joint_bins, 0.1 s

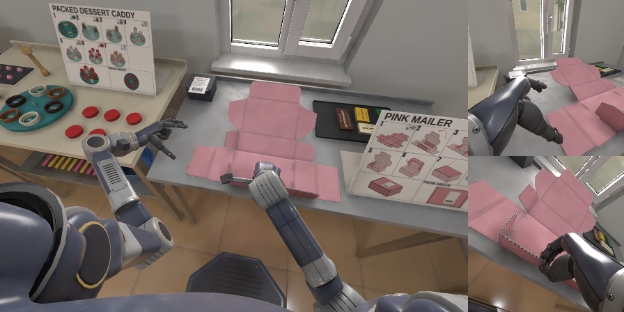R joints -5 5 -39 107 -22 -84 42, 401 -16 819, 0 0 -100, 100 -2 0, 0, tips 15 38 124, 24 50 124, 6 50 124, -10 43 56, -22 42 51. L joints 25 18 23 82 63 -92 -40, 486 285 876, 18 -70 -70, -93 11 -35, 96, tips 15 12 123, 24 -105 124, 6 -106 125, -10 -40 66, -22 -39 60. Torso joints 580. Base. Head 10 57. Camera 100 14 1428, 54 10 -83, 18 -98 0

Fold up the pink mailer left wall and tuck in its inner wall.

127 141 131 128 140 114 126 0 128 128 128 128 128 128 128 128 128 128 128 128 128 128 128 127 127 129 120 129 136 123 254 128 128 128 128 128 128 128 128 128 128 128 128 128 128 128 128 128 128 128 128 128
